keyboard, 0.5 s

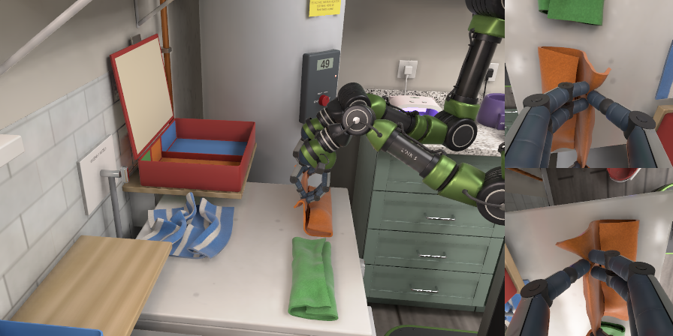R 165 537 1152, -17 98 2, 98 17 -13, 0, tips 0 -7 142, 12 8 145, -12 9 144. L 144 537 992, -17 98 2, -98 -18 13, 0, tips 0 7 143, 12 -8 145, -12 -7 145. Base. Camera 628, 0 42 91, 100 -1 0

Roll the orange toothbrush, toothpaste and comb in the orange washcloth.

R> d11 r6 s2 j1 L> d11 r7 s1 i1
